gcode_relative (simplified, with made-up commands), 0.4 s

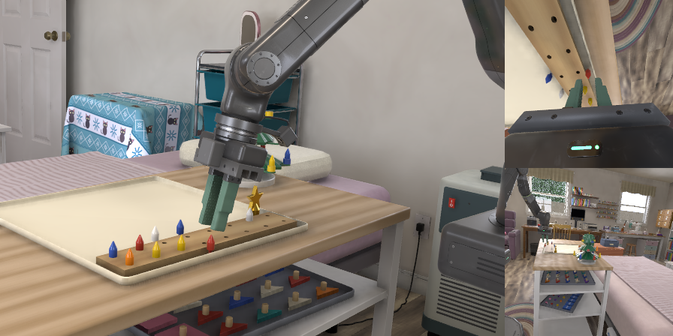R 348 449 859, 3 24 -97, -99 12 0, 22. Base. Camera -381 1074 1158, 70 -67 -22, -68 -73 6

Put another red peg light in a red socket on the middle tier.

G91 G1 X0.9 Y-0.1 Z-19.7
